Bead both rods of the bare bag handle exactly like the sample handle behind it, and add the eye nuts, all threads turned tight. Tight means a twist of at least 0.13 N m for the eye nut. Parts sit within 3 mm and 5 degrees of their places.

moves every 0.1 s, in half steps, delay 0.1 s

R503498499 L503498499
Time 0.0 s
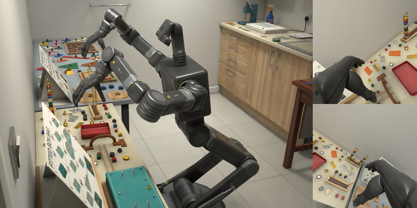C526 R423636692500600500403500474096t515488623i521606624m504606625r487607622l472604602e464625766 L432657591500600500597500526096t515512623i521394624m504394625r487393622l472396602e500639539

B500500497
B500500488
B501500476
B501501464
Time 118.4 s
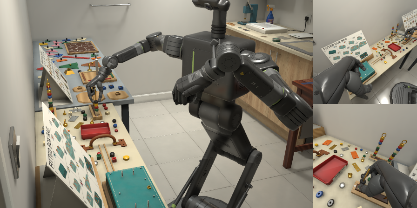C526 R423690668512592463405500468010t516528624i516562626m507545563r490543556l478542551e503627737 L527622511500592539600498506029t515484624i515422625m506456574r490459566l478461559e612625499

R499462497t499487500i499515499m500499503r500499503
R501434498t499490500i500512500m500499507r500498507l501498506
R501414498t500495500m500499507r500499504l500499503e513496505
R501402498t500499500m500500506l500500503e510500503
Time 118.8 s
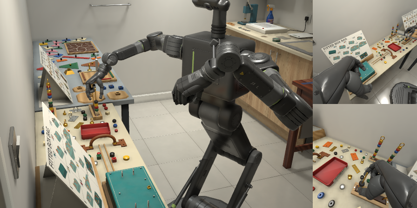C526 R423683668512592463405500468027t515517624i515575625m507544567r490541560l478540554e504626738 L527622512500592539600498506029t515484624i515422625m506456574r490459566l478461559e612625499

R501404498m499500504r500500502l500500502
R501420498r500500502
R501444498r500500502
R499470497r500500502l501500501
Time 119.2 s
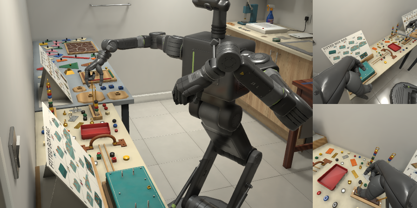C526 R423665669512592463405500468029t515516624i515577626m506543574r490541564l478540558e505625738 L528622512500592539600498506029t515484624i515422625m506456574r490459566l478461559e612625499

hold
hold
Rl500499501
hold
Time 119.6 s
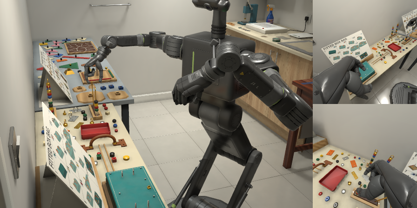C526 R423662669512592463405500468029t515516624i515577626m506543574r490541566l479539559e505624738 L527622512500592539600498506029t515484624i515422625m506456574r490459566l478461559e612625499

hold
R498494496502500501500
R491488492505496503500
R482480487510492506500
R474474481514490508500
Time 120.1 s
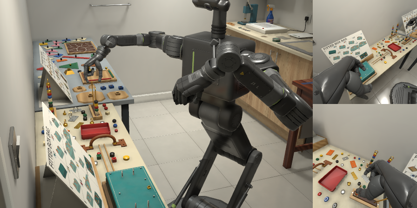C526 R421660668511594467406499466029t515516624i515577626m506543574r490541566l478539560e502623737 L528622512500592539600498506029t515484624i515422625m506456574r490459566l478461559e612625499

R469466473517486510500e452472486
R464460466519482511500e443470479
R462456453521480512500e433470473
R457448438522478515500e425470462 Le502498501
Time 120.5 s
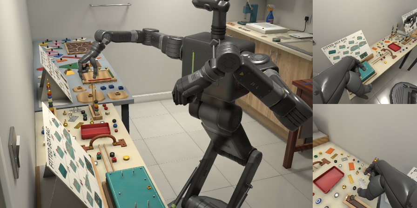C526 R415654663508597478410498457029t515516624i515577626m506543574r490541566l478539560e495619735 L527622512500592539600498506029t515484624i515422625m506456574r490459566l478461559e612626499

R460452426522474515500e420474451
R461450411521472516500e416480442
R468450396519470515500e413484431
R475456384515470513500e413490422
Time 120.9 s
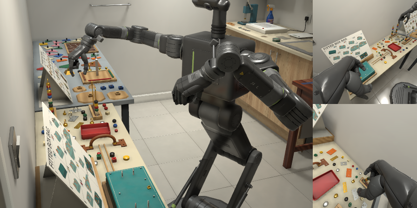C526 R407645649501600493419496441029t515516624i515577626m506543574r490541566l478539560e479614726 L527622511500592539600498506029t515484624i515422625m506456574r490459566l478461559e612625499

R483464377512470511500e417502415 Le497502501
R494470367508468509500e419514405 Le500502500
R505482367505468503500e427526398
R513490365500468500500e436536394
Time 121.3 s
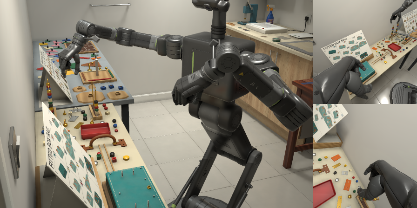C526 R404638624495600500434496425029t515516624i515577626m506543574r490541566l478539560e462614709 L527622511500592539600497506029t515484624i515422625m506456574r490459566l478461559e612626499

R522498370498470496500e448548394
R529508378495474493500e460558394
R536518389495476488500e471564393
R540526398493478484500e483568398
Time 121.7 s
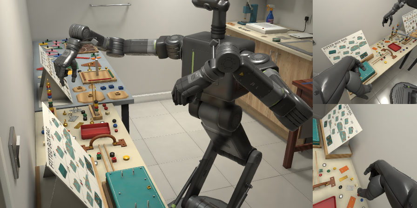C526 R408639599499600498450497413029t515516624i515577626m506543574r490541566l478539560e451623687 L527622511500592539600497506029t515484624i515422625m506456574r490459566l478461559e612625499

R543532409492480482500e495572405
R543538421491482479500e504572412
R543542433491484479500e514570420
R545544443491486476500e520568429
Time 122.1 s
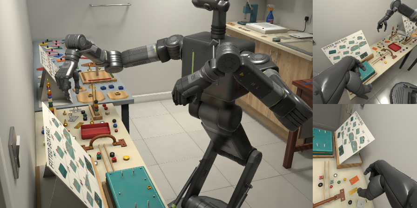C526 R417646581513599493462499407029t515516624i515577626m506543574r490541566l478539560e449637668 L527622511500592539600498506029t515484624i515422625m506456574r490459566l478461559e612626499

R541544452492488477500e524562435
R539542460494490478500e525554445
R534536469495492481500e524546454
R529530478496494484500e523538465
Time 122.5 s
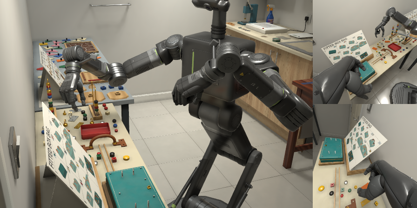C526 R425655571529595490469500405029t515516624i515577626m506543574r490541566l478539560e454649655 L527622511500592539600498506029t515484624i515422625m506456574r490459566l478461559e612625499

R523524483496496486500e519530472
R517516491498498492500e514518480
R509510496499498495500
hold
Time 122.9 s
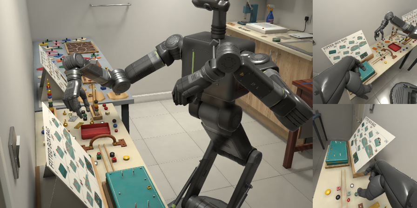C526 R429660568537592489472500404029t515516624i515577626m506543574r490541566l478539560e457655649 L527622511500592539600498506029t515484624i515422625m506456574r490459566l478461559e612625499

R502498501
hold
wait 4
R501498505
hold
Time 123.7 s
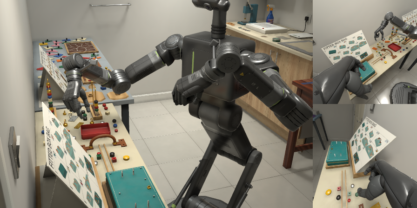C526 R430660568538592489472500404029t515516624i515577626m506543574r490541566l478539560e458656649 L527622511500592539600498506029t515484624i515422625m506456574r490459566l478461559e613625499

R501498505
hold
hold
R502500501
R501516503
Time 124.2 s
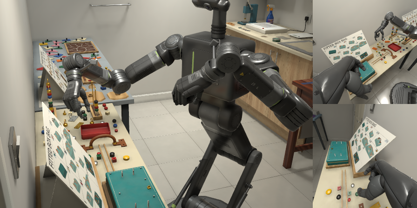C526 R430660569538592489472500404029t515516624i515577626m506543574r490541566l478539560e458656649 L527622511500592539600498506029t515484624i515422625m506456574r490459566l478461559e612625499

R498538503
R495570504
R491592504
R491612504
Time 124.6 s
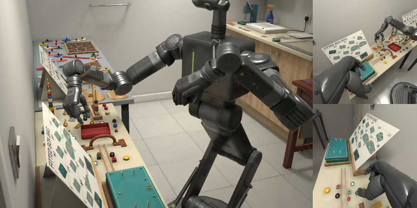C526 R429672569538592489473500404029t515516624i515577626m506543574r490541566l478539560e461660651 L527622511500592539600498506029t515484624i515422625m506456574r490459566l478461559e612625499

R490620506
R491620504
R491608504
R494584503
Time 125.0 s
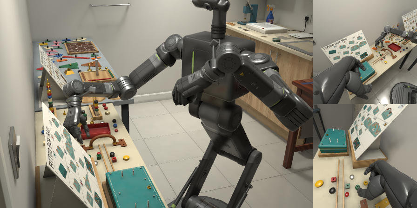C526 R427693569538592489473500404029t515516624i515577626m506543574r490541566l478539560e464666653 L527622511500592539600498506029t515484624i515422625m506456574r490459566l478461559e612625499

R495558504
R498528503
R501508503
hold
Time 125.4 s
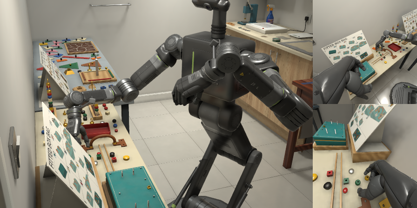C526 R426704570538592489472500404029t515516624i515577626m506543574r490541566l478539560e467669652 L527622511500592539600498506029t515484624i515422625m506456574r490459566l478461559e612625499

hold
hold
R504508500t500505500i500494500
R510518499
R515528497t500505500i500494500
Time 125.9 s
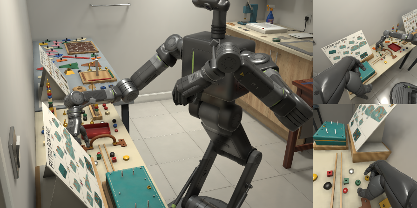C526 R426704570538592489472500404027t515517624i515576626m506543574r490541566l478539560e467669652 L527622511500592539600498506029t515484624i515422625m506456574r490459566l478461559e612625499

R518528497t500504500i500494500
R515524497t500504500i500494500
R513518498t500504500i500494500
R507510500t500504500i500494500
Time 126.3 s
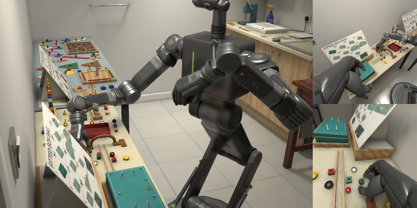C526 R429710569538592489472500404017t515523624i515567626m506543574r490541566l478539560e470672652 L527622511500592539600498506029t515484624i515422625m506456574r490459566l478461559e612625499

Rt500504500i500493500
R502500501t500504500i500493500
R501500503t500504500i501493500
Rt500502500i501494500
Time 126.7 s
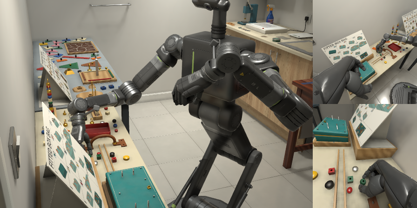C526 R430711569538592489472500404009t515527624i516561626m506543574r490541566l478539560e470672652 L527622511500592539600498506029t515484624i515422625m506456574r490459566l478461559e612625499

R501498503t500505499i501493498
R501496503t500511497i501489495m501500497r500500497l501500498
R499492502t501516495i502486493
R491476504i502487495m500500497r500500497l501501497
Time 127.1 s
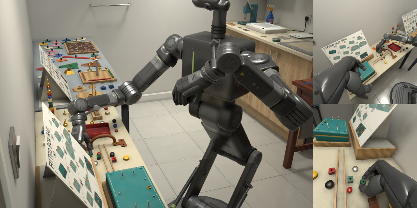C526 R430711569538592489472500404008t515528625i516558626m506543573r490541565l479539559e470672653 L527622511500592539600498506029t515484624i515422625m506456574r490459566l478461559e612625499

R483456509t502516496i502485495m500500497r500500497l501500497
R482438520500502500500m500500497l501500497
R487424527500504500500m500500497r500500497l500500498
R492404542500514500500m500500497r500500497l500500498
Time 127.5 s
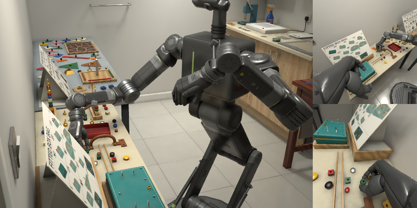C526 R427705570538592489472500404006t515529624i516558626m506543569r490540561l479539555e468670653 L527622511500592539600498506029t515484624i515422625m506456574r490459566l478461559e612625499

R495388553500522500500
R499378566500530500500m500500497r500501497l500501498
R500378576500532500500
R500386592501534498500
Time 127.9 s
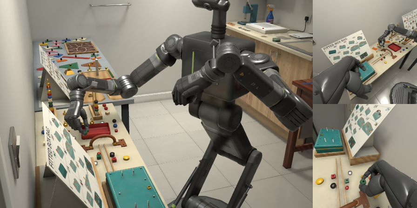C526 R426684580535592484459500409007t515529624i516558626m507544566r490541558l479539553e465667664 L527622511500592539600498506029t515484624i515422625m506456574r490459566l478461559e612625499

R498400607499534497500m500501498r499501499l500501499
R498422624499534497500
R497442637501532498500e525488600
R498464644501532498500e541498597
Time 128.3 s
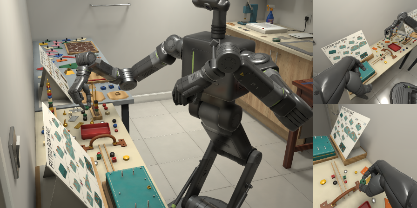C526 R425663603530592475437500423007t515529624i516558626m507545563r490542556l478541552e467662686 L527622511500592539600498506029t515484624i515422625m506456574r490459566l478461559e612625499

R496482648501532498500e555508589
R497494649500534500500e566516577
R497502649500534500500e571524562
R497508649501532498500e571528545
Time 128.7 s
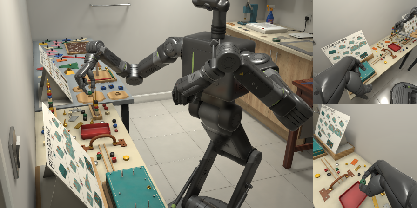C526 R424659631523592468421499439007t515529624i516558626m507545563r490542556l478541552e479666702 L527622511500592539600498506029t515484624i515422625m506456574r490459566l478461559e612625499

R496514648501532498500
R495518645501532498500
R497522634503530499500
R497520609503524499500
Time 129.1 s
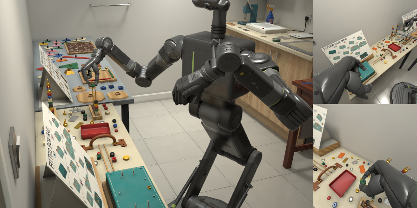C526 R423662659516592464409499458007t515529624i516558626m507545563r490542556l478541552e492671707 L527622511500592539600498506029t515484624i515422625m506456574r490459566l478461559e612625499

R499518578503518499500
R499510541501510498500t503515496r500501499l500501499
R500504516
hold
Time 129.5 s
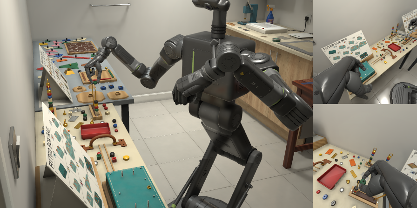C526 R422664673512592463405500468007t515529624i516558626m507545563r490542556l478542551e496672709 L528622511500592539600498506029t515484624i515422625m506456574r490459566l478461559e612625499

hold
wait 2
R501500498
R500500496
R499500495
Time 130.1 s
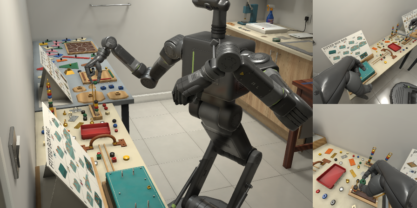C526 R422664673513592463405500468007t516529624i516558626m507545563r490543555l478542551e496672709 L527622511500592539600498506029t515484624i515422625m506456574r490459566l478461559e612625499

hold
hold
hold
R501500494
R503500488
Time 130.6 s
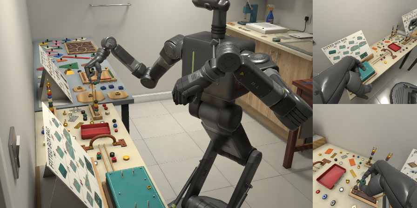C526 R422665673513592463405500468007t516529624i516558626m507545563r490543555l478542551e496672709 L527622511500592539600498506029t515484624i515422625m506456574r490459566l478461559e612625499

R502502480
R503504479
R503504483
R503504488
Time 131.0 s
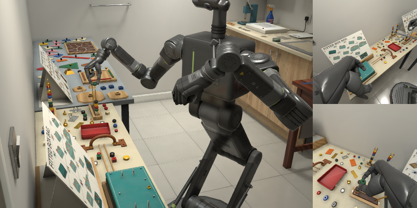C526 R423666669513592463405500468007t516529624i516558626m507545563r490543555l478542551e496673708 L527622511500592539600498506029t515484624i515422625m506456574r490459566l478461559e612625499

R501508494
R499512497
R500514500
R501516498
